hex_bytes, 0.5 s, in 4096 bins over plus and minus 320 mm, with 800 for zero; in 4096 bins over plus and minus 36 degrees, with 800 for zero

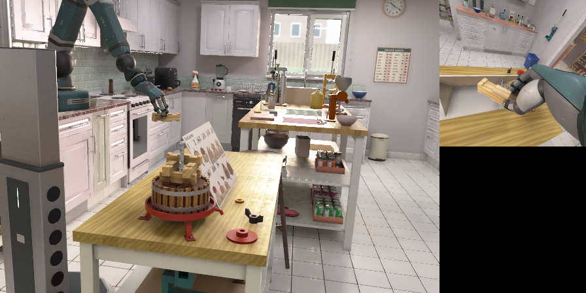R -217 208 1536, 28 93 25, 66 0 -75, 18, tips 15 30 124, 20 63 125, 3 63 125. Base. Camera 531, 1 21 98, 100 -4 0

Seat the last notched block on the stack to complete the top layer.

800800800800800800F6C8008008008008008008008008005A57DD986
